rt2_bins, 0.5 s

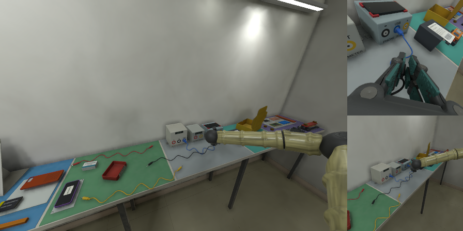R 819 -512 88, 55 -59 -59, -72 -69 2, 11. Camera 141 -19 638, 90 -18 -40, -20 -98 0

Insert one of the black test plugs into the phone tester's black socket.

0 147 108 128 131 121 222 255
